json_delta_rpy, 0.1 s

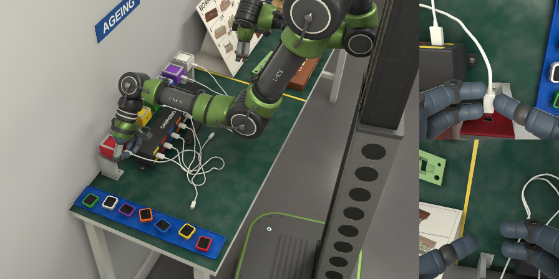R 337 -290 157, 8 1 -100, -15 99 0, 22, tips 0 -20 130, 12 19 131, -12 19 131. L 564 196 102, 2 -5 -100, 23 97 -4, 7, tips 0 13 129, 12 -11 131, -12 -12 130. Base. Camera 36 1174 1292, 19 -67 -72, -96 -27 0

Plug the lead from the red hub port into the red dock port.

{"right": {"position": {"x": 0.4, "y": 0.0, "z": -0.1}}, "left": {"position": {"x": 1.8, "y": -0.5, "z": -0.3}, "grip": 0.00}}
